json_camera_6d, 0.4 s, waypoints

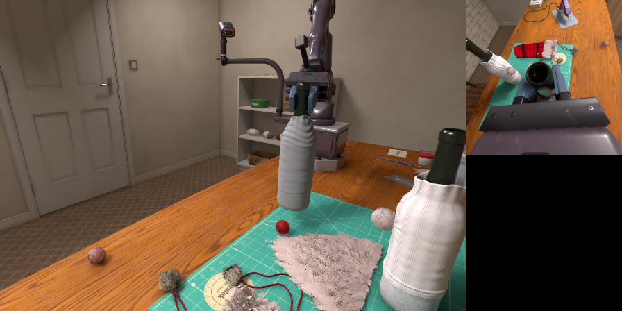R 152 -117 552, -36 65 -67, -92 -13 37, 29. Camera 372, 1 -95 -31
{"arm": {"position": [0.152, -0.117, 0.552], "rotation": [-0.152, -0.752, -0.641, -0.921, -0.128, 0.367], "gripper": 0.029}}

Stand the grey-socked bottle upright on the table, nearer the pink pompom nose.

{"arm": {"position": [0.002, -0.107, 0.519], "rotation": [-0.219, -0.762, -0.609, -0.835, -0.176, 0.521], "gripper": 0.000}}
